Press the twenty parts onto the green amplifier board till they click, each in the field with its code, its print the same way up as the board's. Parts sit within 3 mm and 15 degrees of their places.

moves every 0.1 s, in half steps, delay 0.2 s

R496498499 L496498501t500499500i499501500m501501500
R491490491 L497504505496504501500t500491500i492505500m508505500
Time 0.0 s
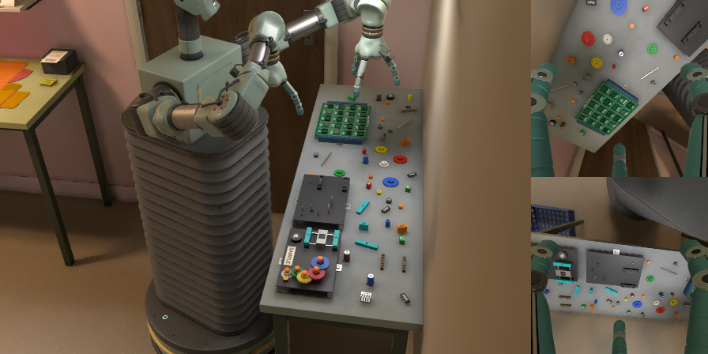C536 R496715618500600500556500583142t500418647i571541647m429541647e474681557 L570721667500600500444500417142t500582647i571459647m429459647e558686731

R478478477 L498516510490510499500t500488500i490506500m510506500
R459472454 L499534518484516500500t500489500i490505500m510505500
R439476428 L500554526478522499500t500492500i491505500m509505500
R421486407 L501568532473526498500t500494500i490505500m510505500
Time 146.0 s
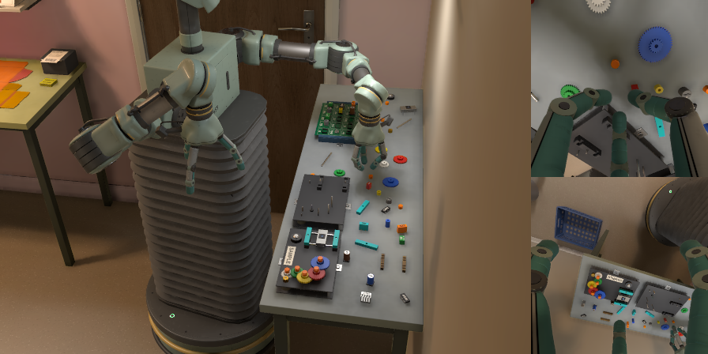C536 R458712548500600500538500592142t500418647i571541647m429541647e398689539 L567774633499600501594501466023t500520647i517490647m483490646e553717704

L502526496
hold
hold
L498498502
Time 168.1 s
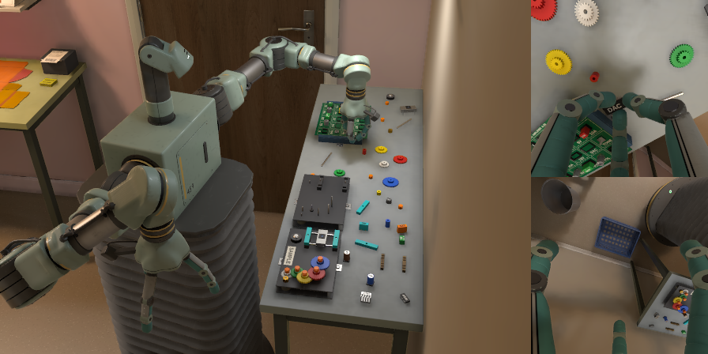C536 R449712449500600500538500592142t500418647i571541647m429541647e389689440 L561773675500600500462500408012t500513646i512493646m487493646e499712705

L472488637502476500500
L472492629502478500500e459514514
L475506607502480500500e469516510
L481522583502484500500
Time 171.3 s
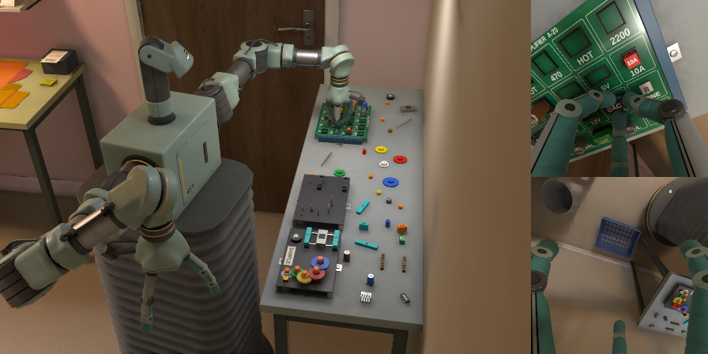C536 R449712449500600500538500592142t500418647i571541647m429541647e389689440 L553782711500600501481501402012t500513646i512493646m487492646e483718712

L498498500498500502500
L496500500496500502500
L496502500
L498502500
L498502500
L498502500
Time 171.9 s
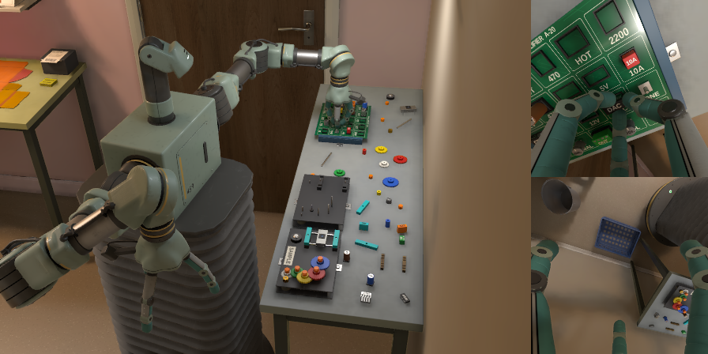C536 R449712449500600500538500592142t500418647i571541647m429541647e389689440 L553783711499600499481499402012t500513646i512493646m487492646e483718712

hold
hold
hold
hold
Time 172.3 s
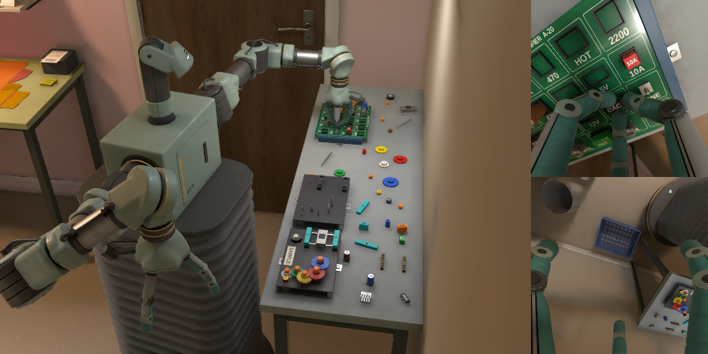C536 R449712449500600500538500592142t500418647i571541647m429541647e389689440 L553783711500600499481499402012t500513646i512493646m487492646e483718712

L498498500t500497499i494502498m506503498
Lt500499499i498501499m502501499
Lt500501500i501500500m499500500
Lt500502500i502499500m498499500
Lt500503500i503498500m497498500
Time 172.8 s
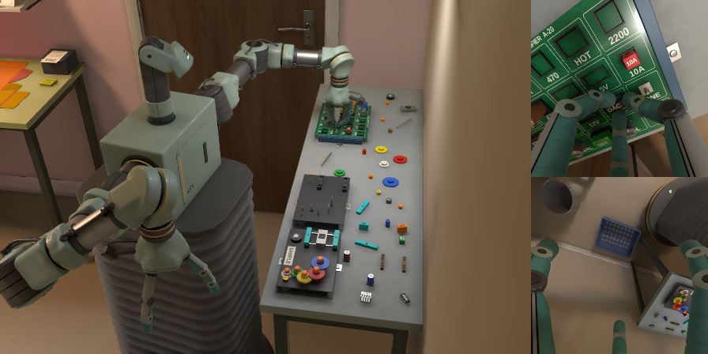C536 R449712449500600500538500592142t500418647i571541647m429541647e389689440 L553783711499600499481499402014t500513646i513493646m486492647e483718712

Lt500504500i503498500
hold
Lt500503500i501499500
L498496500
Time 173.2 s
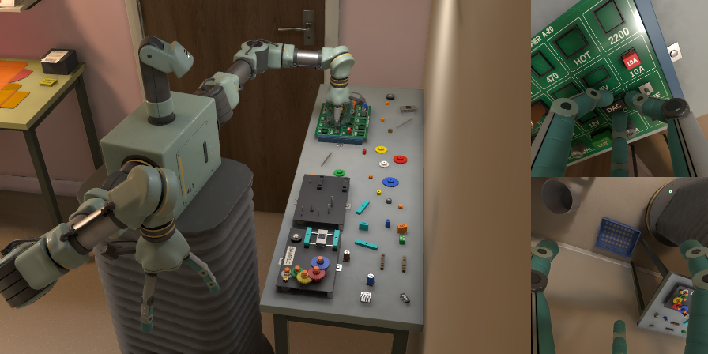C536 R449712449500600500538500592142t500418647i571541647m429541647e389689440 L553783711499600499481499402021t500517647i516491646m484490647e483718712

L498490500
L498484500t500499500m501501500
L498480500t500496499i496502499m505503498
L496480500t500497500i498501500m503502500
L498482502t500496500i496502500m504502500
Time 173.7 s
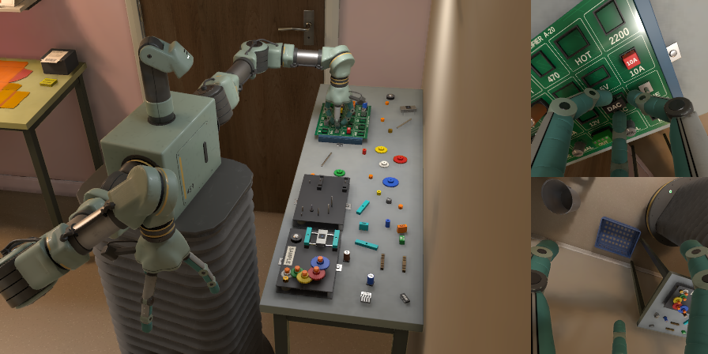C536 R449712449500600500538500592142t500418647i571541647m429541647e389689440 L553782711500600499481499402022t500519647i516491646m483490647e483718712

L498486504t500496501i497502501m503502501
L500490504t500496500i496502500m504502500
L500492504t500495500i496502500m505503500
L500494504502500500500t500495500i495503500m505503500
